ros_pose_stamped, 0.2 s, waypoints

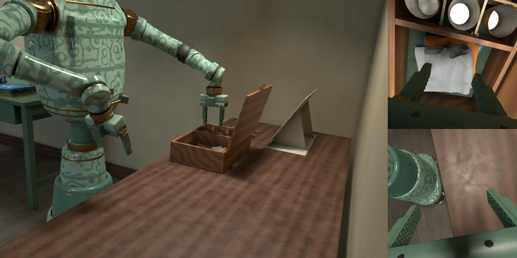R 365 -236 157, -2 44 -90, 100 -1 -3, 101. L 490 260 153, 6 -2 -100, 100 1 6, 62. Base. Camera 1009 -1023 516, -41 87 -28, 89 44 7
right_pose: {position: {x: 0.3648, y: -0.2361, z: 0.1566}, orientation: {x: -0.693, y: -0.685, z: -0.150, w: 0.167}}
right_gripper: {position: 0.1010}
left_pose: {position: {x: 0.4901, y: 0.2604, z: 0.1527}, orientation: {x: 0.702, y: 0.711, z: 0.014, w: 0.025}}
left_gripper: {position: 0.0622}
base: {forward: 0.0000, left: 0.0000, turn_left: 0.000}

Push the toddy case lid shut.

right_pose: {position: {x: 0.3647, y: -0.2359, z: 0.1567}, orientation: {x: -0.693, y: -0.685, z: -0.150, w: 0.167}}
left_pose: {position: {x: 0.4978, y: 0.2688, z: 0.1939}, orientation: {x: 0.702, y: 0.711, z: 0.022, w: 0.035}}
left_gripper: {position: 0.0662}
base: {forward: 0.0000, left: 0.0001, turn_left: 0.000}
